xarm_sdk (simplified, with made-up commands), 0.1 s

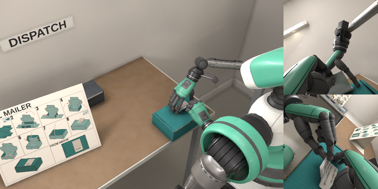R 434 -66 83, -1 1 -100, -3 100 1, 96, tips 15 -9 124, 21 103 125, 5 105 125, -13 104 122, -28 102 103. L 386 -60 131, 84 -26 -49, -51 -4 -86, 0, tips 17 -46 121, 16 -55 126, 7 -45 62, -10 -43 56, -22 -42 51. Base. Camera -209 762 1137, 54 -48 -69, -65 -76 1
right.set_servo_cartesian([433.8, -65.8, 83.4, 179.4, -0.5, -178.4])
right.set_gripper_position(850)
right.move_thumb(14.5, -9.0, 123.5)
right.move_index(21.3, 103.1, 125.1)
right.move_middle(4.9, 104.8, 124.6)
right.move_ring(-12.5, 103.7, 121.6)
right.move_little(-28.2, 102.4, 103.4)
left.set_servo_cartesian([386.4, -59.6, 131.0, -119.5, -9.5, -101.8])
left.set_gripper_position(0)
left.move_thumb(17.3, -46.0, 121.0)
left.move_index(16.1, -55.3, 125.6)
left.move_middle(6.9, -45.2, 62.5)
left.move_ring(-10.3, -42.8, 55.6)
left.move_little(-22.0, -41.5, 50.7)
base.move(0.0, 0.0, 0.0)

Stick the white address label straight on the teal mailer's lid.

right.set_servo_cartesian([434.0, -66.8, 80.7, 180.2, -0.7, -178.7])
right.move_thumb(14.6, -9.1, 123.5)
right.move_index(21.2, 103.0, 125.1)
right.move_middle(3.6, 102.7, 125.6)
right.move_ring(-12.5, 103.9, 121.6)
right.move_little(-28.3, 102.9, 103.2)
left.set_servo_cartesian([386.6, -59.7, 134.9, -118.7, -10.2, -102.0])
left.move_thumb(18.4, -55.1, 117.0)
left.move_index(17.7, -44.6, 121.8)
left.move_ring(-10.6, -43.1, 55.5)
left.move_little(-21.3, -40.7, 51.2)
base.move(-0.1, -0.1, 0.0)
